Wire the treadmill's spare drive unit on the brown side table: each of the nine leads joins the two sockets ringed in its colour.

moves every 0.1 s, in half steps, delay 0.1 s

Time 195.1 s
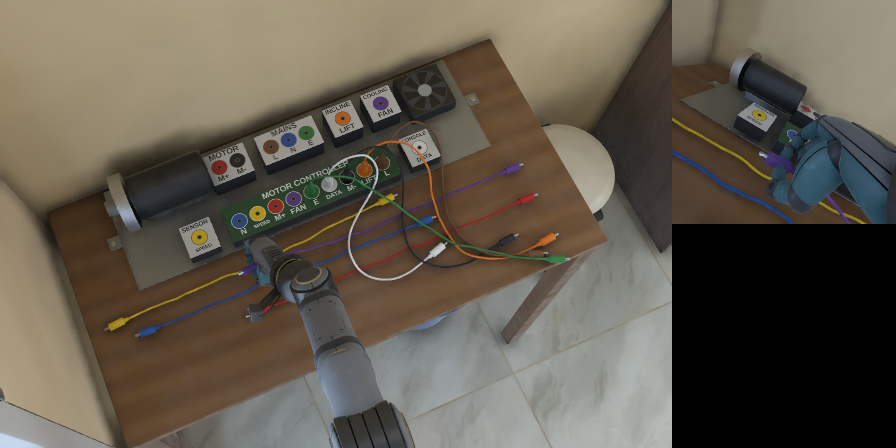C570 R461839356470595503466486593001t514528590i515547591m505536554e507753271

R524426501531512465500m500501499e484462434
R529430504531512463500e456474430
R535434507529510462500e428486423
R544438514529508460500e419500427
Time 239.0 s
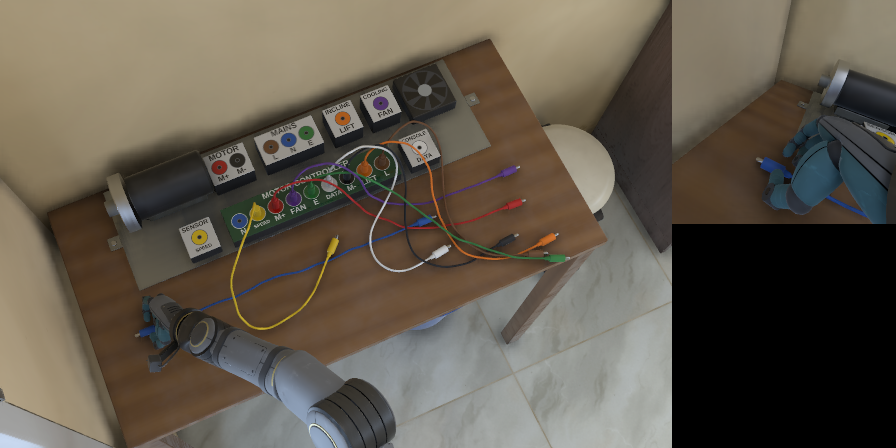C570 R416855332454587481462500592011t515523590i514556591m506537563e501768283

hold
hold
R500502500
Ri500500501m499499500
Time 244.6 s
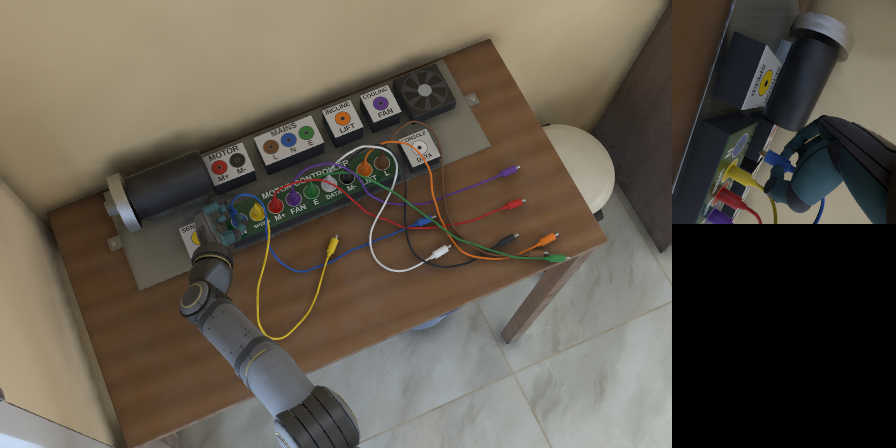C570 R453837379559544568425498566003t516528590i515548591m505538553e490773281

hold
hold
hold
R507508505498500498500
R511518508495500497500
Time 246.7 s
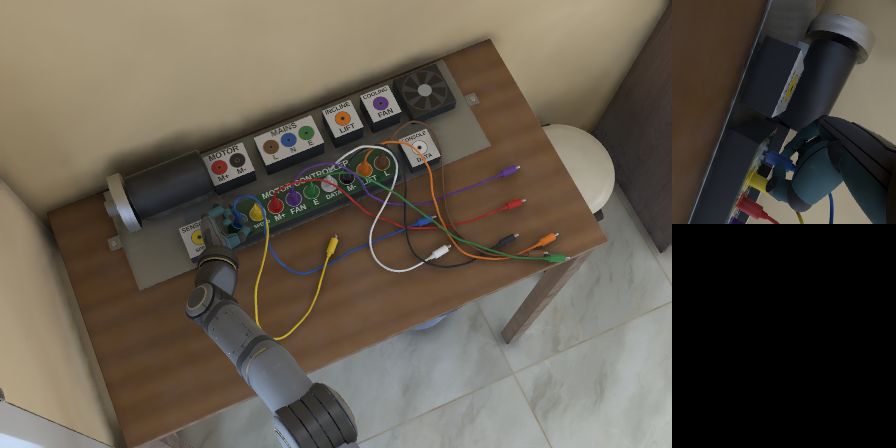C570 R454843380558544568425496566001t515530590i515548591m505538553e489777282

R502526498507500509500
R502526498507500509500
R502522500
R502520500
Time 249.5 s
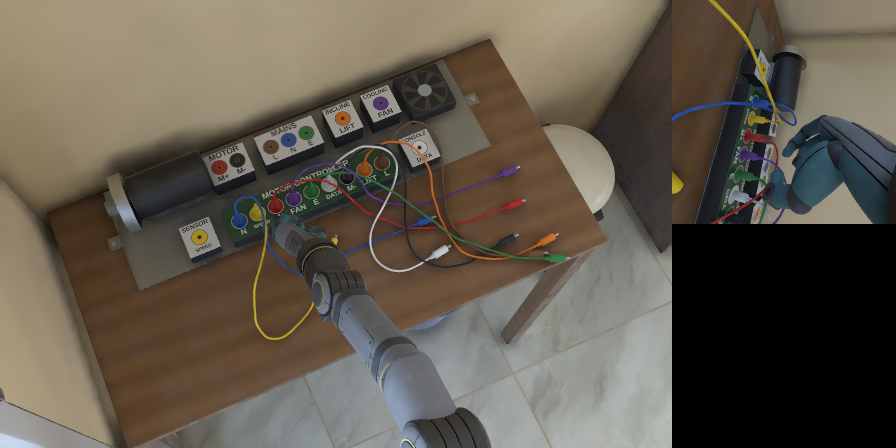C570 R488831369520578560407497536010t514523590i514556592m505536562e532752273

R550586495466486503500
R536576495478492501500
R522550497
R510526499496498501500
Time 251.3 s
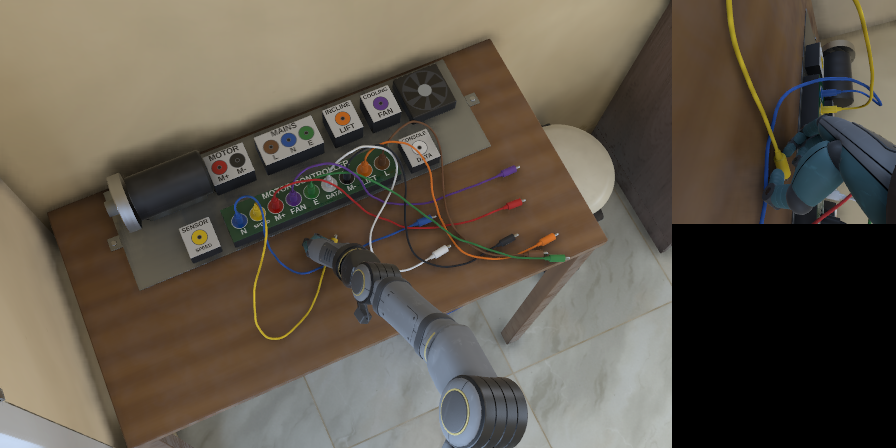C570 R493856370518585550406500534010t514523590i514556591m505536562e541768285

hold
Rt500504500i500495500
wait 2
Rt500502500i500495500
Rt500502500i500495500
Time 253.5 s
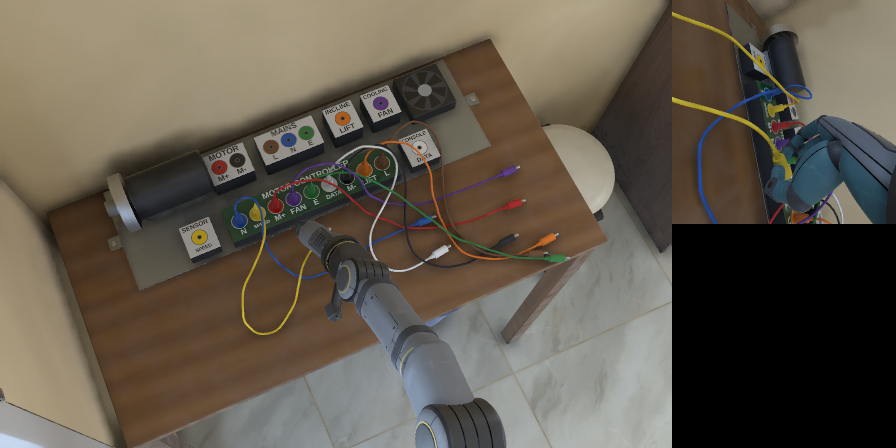C570 R488834366512593535426485566003t515528590i515549591m505537553e529752273

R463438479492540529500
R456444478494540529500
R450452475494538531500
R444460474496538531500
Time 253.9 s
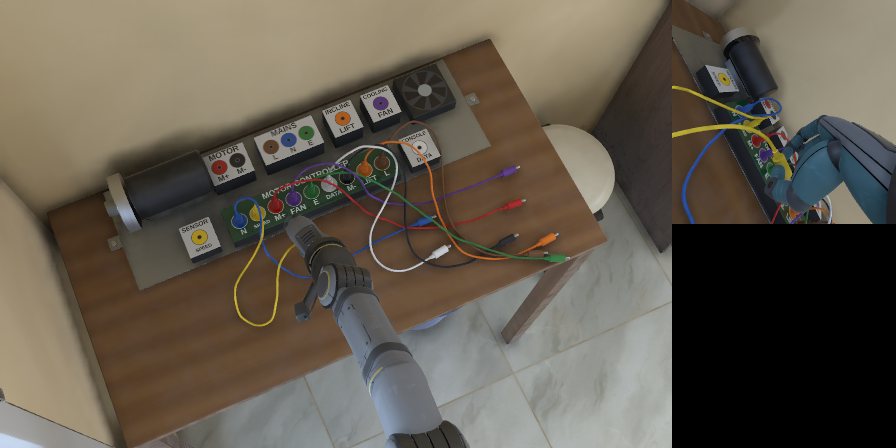C570 R481825362503596529446477581003t515528590i515549591m505537553e519746265

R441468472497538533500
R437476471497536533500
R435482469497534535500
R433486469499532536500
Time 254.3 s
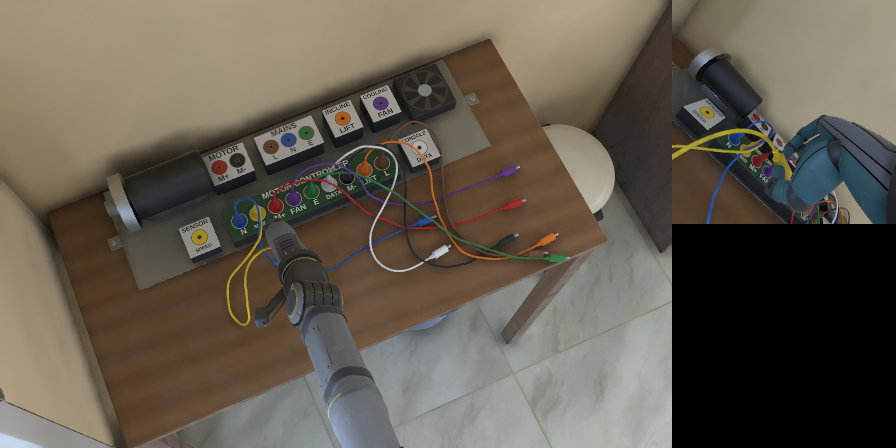C570 R469820357489595528473470591003t515528590i515549591m505537553e508744258

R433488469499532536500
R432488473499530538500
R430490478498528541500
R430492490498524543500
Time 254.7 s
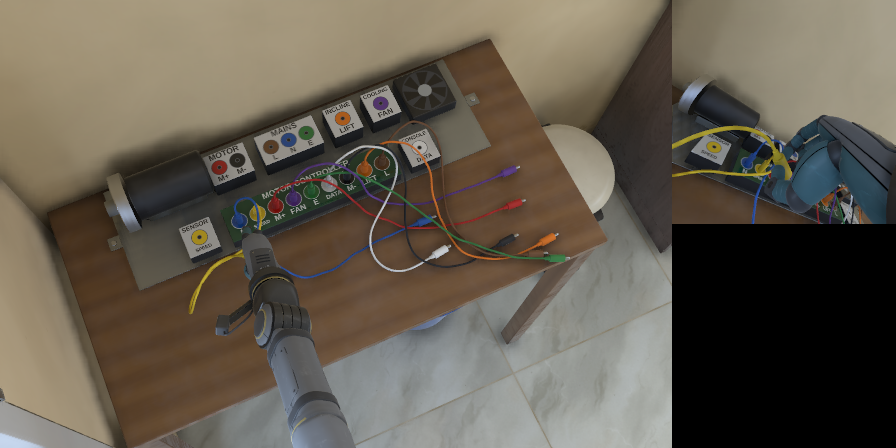C570 R458818353475592530493467594003t515528590i515549591m505537553e500744252

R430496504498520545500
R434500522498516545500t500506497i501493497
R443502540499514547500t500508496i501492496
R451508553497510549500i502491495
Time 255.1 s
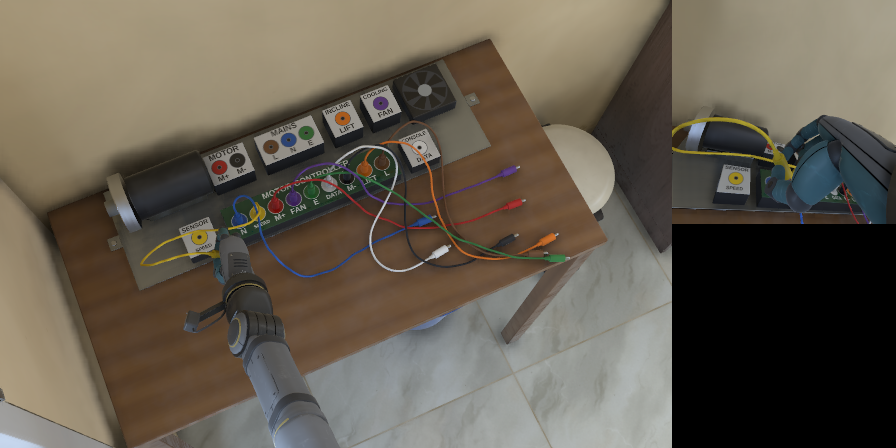C570 R447818355456584533512469594002t515528590i515549592m505537553e499747257

R460514562495504549500t500510495i502490494
R469522565493500550500t501511494i502489493
R475530562491496550500t501512494i502488493
R480540555489494550500
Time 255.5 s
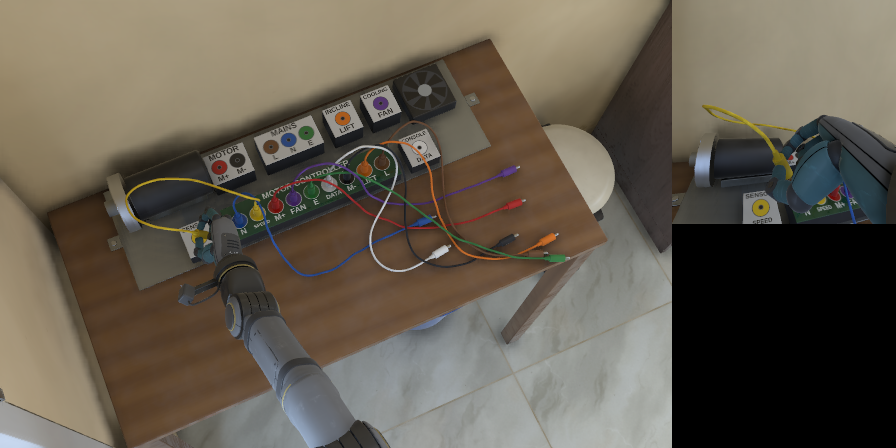C570 R439821365435570531521478595001t514529589i518548592m505537553e503754271

R484548545487490548500t502511495
R489558534484490547500
R493564523484488543500
R498566514487490534500
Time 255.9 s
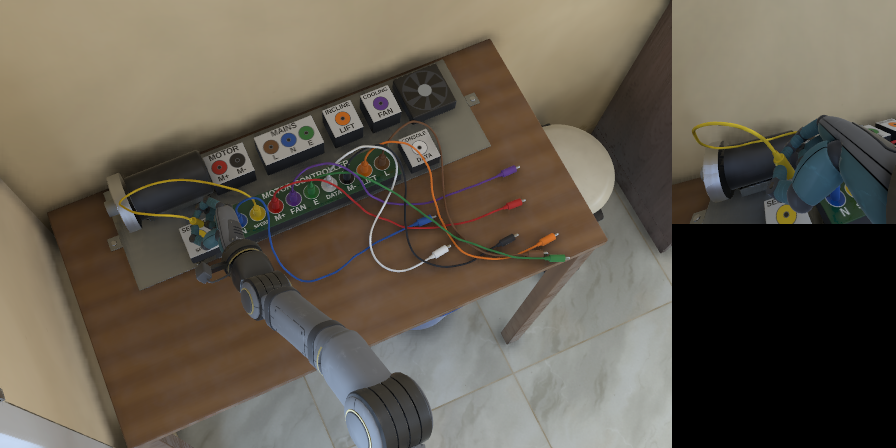C570 R436830371418552521520492598001t514529590i516548592m505537553e515767286

R501562506
R502550502t502509496i501490494
R500532498t502505498i501494497
Rt502504498i501495497
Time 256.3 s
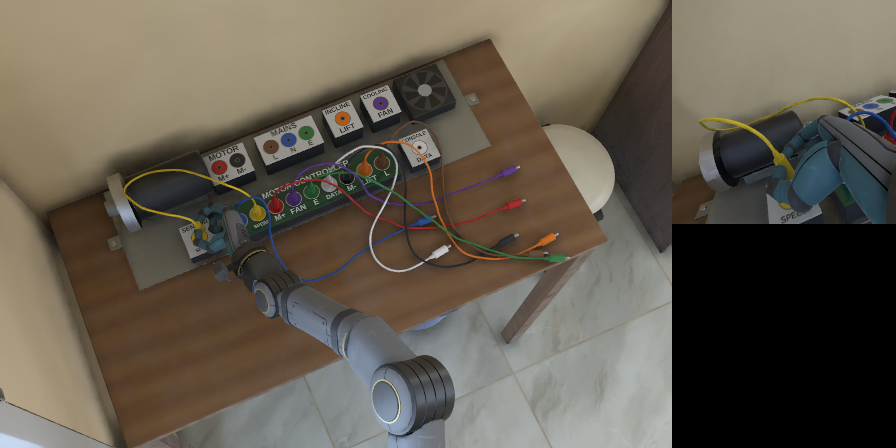C570 R436838372413545518518497598002t514529590i515548592m505537553e520776292

hold
hold
Rt500505498
hold
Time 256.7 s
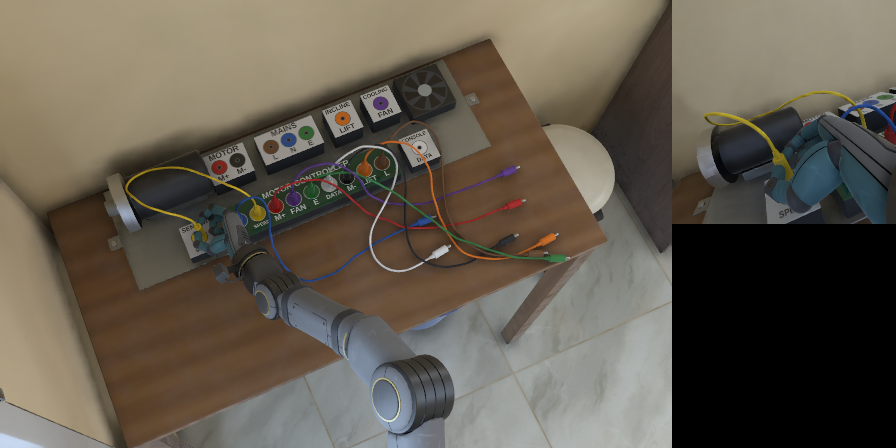C570 R436839372413546517518496598003t515528590i515548591m505537553e520777293

hold
hold
R498504500498500502500
R494510501
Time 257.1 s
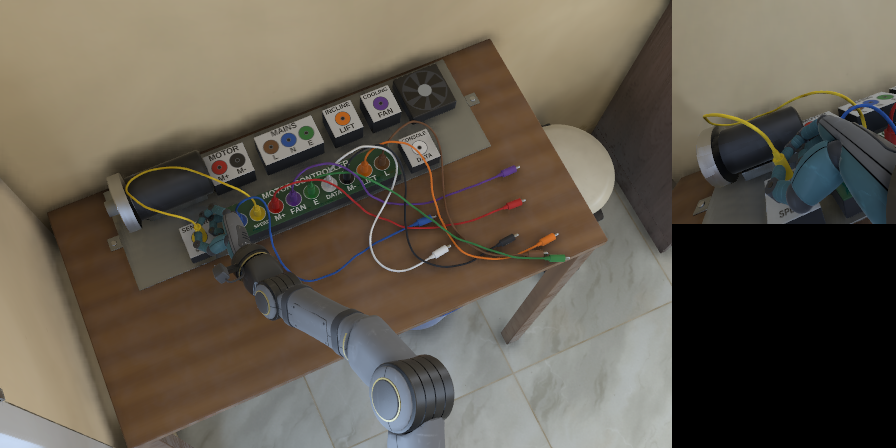C570 R436839372413545517518497598003t515528590i515549591m505537553e520777293

R490514501
R488516502498500500500
R492516503
R496516501
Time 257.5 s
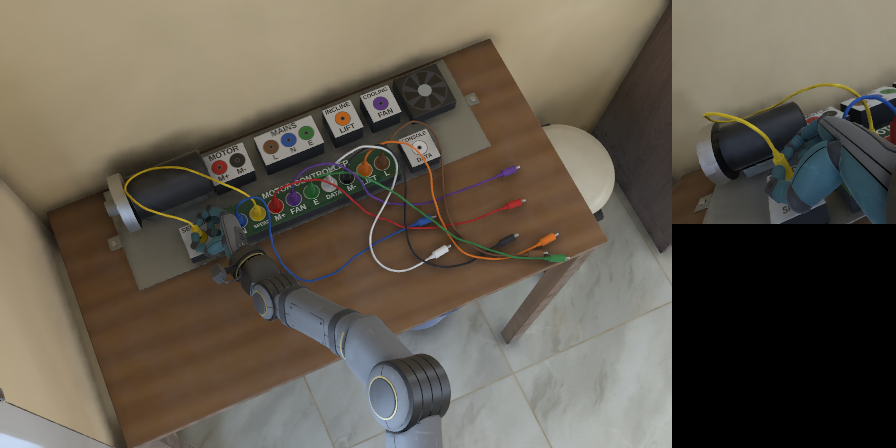C570 R434842372412545517518498598003t515528590i515549591m505537553e519779294

R498512500
R500510500
R502508500
R504506499
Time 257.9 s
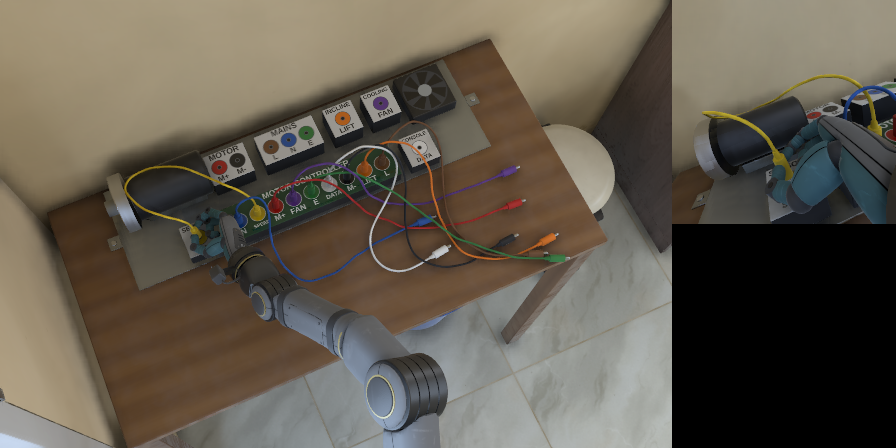C570 R434843372412545517518498598003t515528590i515548591m505537553e518781294

R506508499i501494497
Rt500507497i501493496
R504508499t500508497i501492496
Rt500509496i502491495
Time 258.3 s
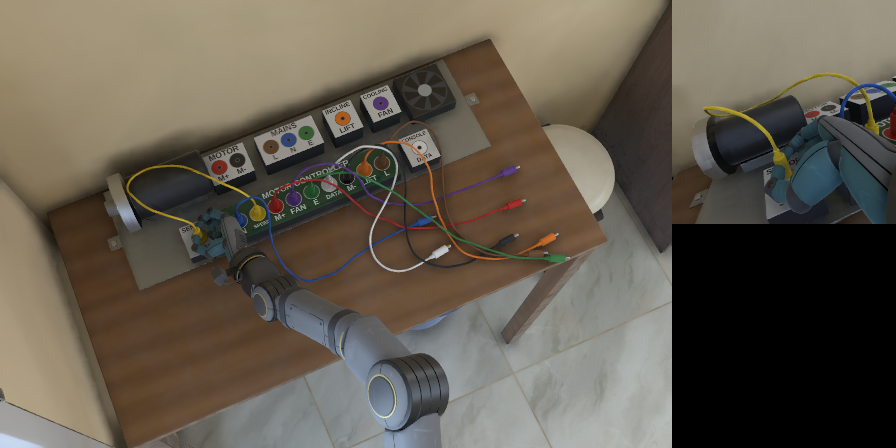C570 R435844372412545517518498598003t516528590i515549591m505537553e519781294

Rt500510496i502490494
Rt500512495i502488493
hold
hold
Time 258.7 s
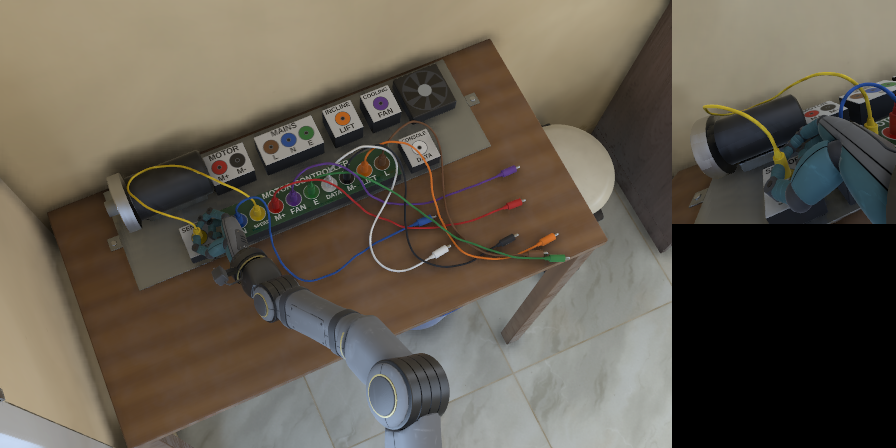C570 R435844372412545517518498598002t516528590i518548591m505537553e519781294

hold
hold
hold
R505502503504500499500t500514493i499488492
R505502505508500499500t501518490i500485489
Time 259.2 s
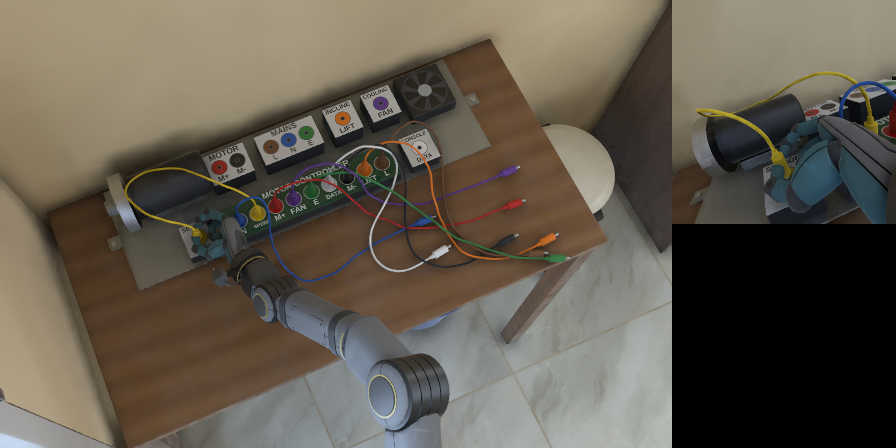C570 R435844371412545517518498598002t516528590i519547591m505537553e519781294

R505504503510500499500
R504510501510500497500
R502512500512500496500t501518489
R502514498512500496500
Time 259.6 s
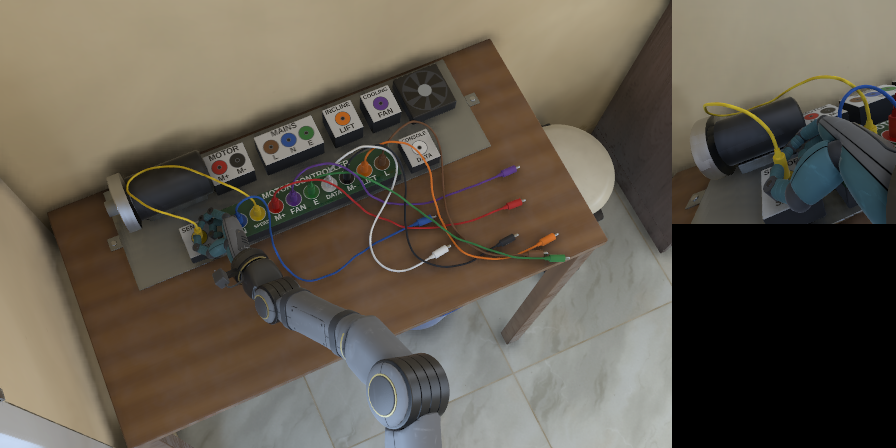C570 R435844372413545519518492598002t517528590i515548591m505537553e519782294

R500516498512500498500
R502518498510500499500
R500520498510500497500
R500520498510500497500
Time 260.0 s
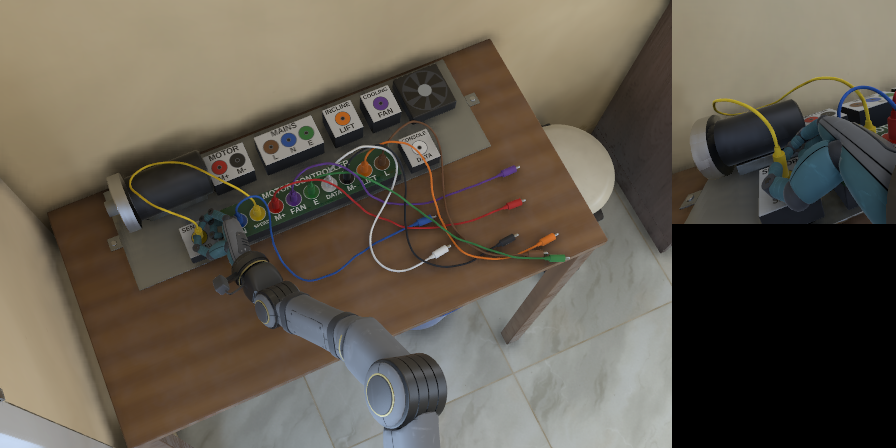C570 R435845372413544523518484597001t520529590i515548591m505537553e518783295

R500520502
R501518504
Rt495517490i504484489
hold
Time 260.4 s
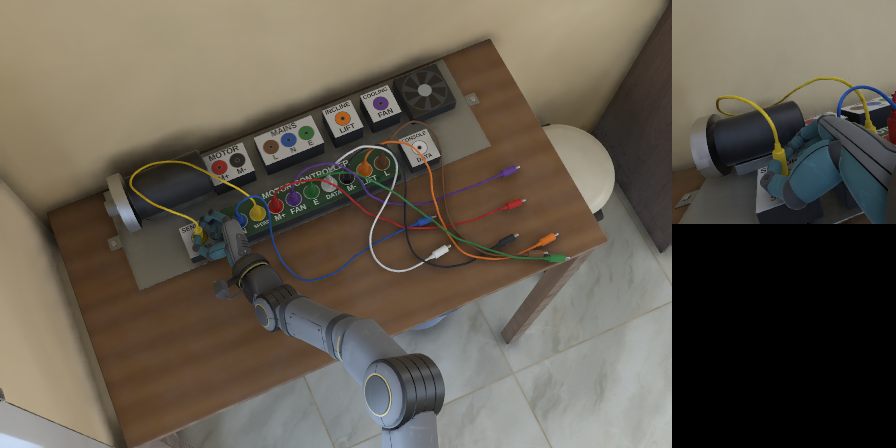C570 R435846373414544525518481597001t521529590i516548591m505537553e518784295

R502516502
hold
hold
R500510498496500499500
R497504494492500501500
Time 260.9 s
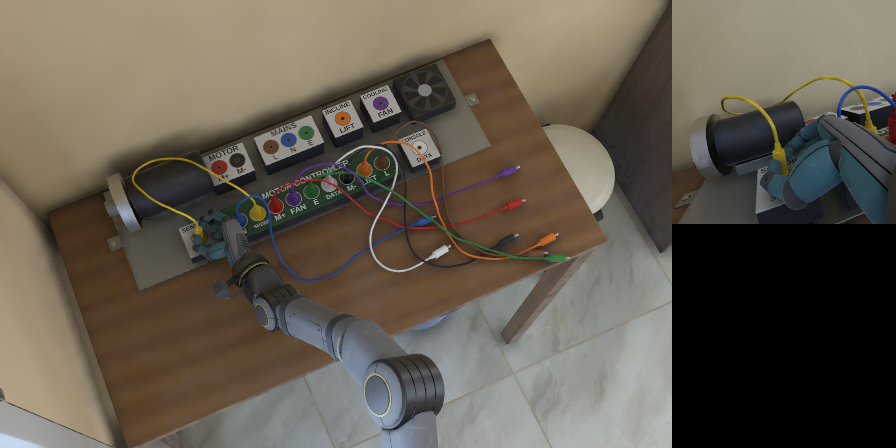C570 R435846373414544525518481597001t521529590i516548591m505537553e518784295

R497506494496500501500t493516490
R497508494500500500500
R499512496506498497500
R499514496506498497500
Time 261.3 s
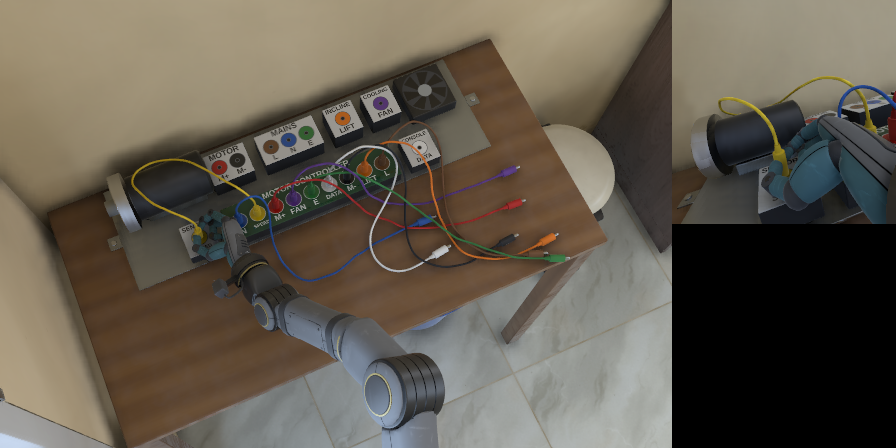C570 R435845372414544524518482597001t520529590i515548591m505537553e517783295

R500516498508498497500
R500518498506500497500
R500520500
R500520502t494516490i504483488
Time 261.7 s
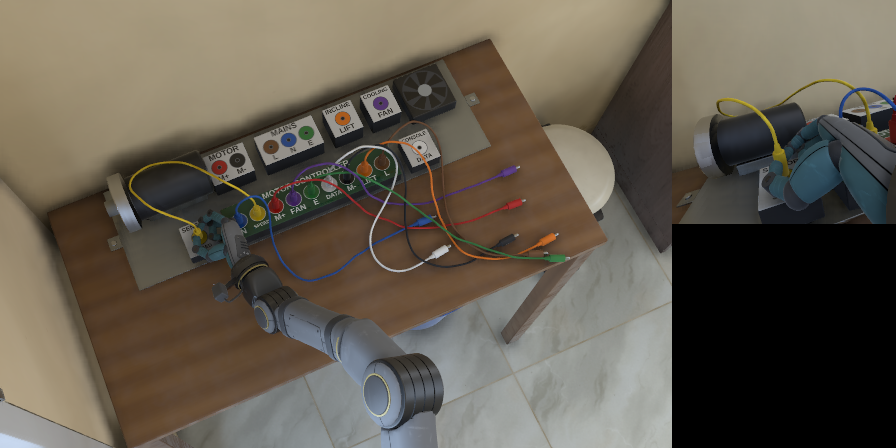C570 R435846372414544526517477596001t520529590i515548591m505537553e517784295

R503520504500500500500t498516490i504483489
hold
R502518502
hold
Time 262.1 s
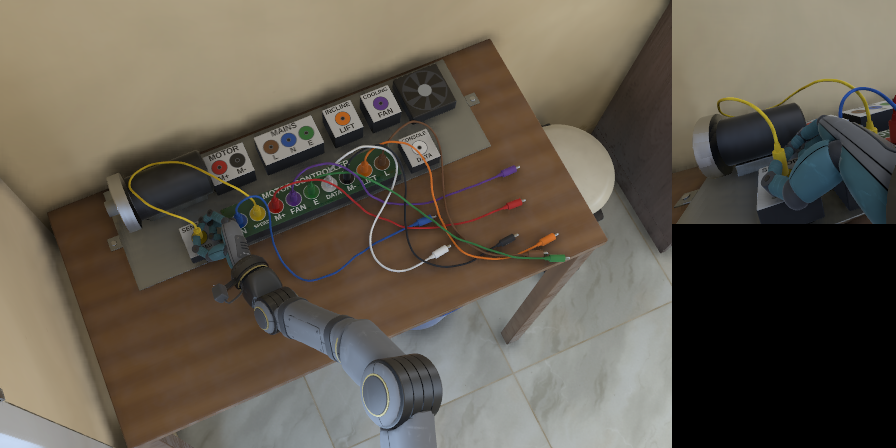C570 R435846372414543527518477596000t521530590i515548591m505537553e517785295

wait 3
R499508496492500499500
R497502494488500500500
R497504494492500499500
R497506494500500500500
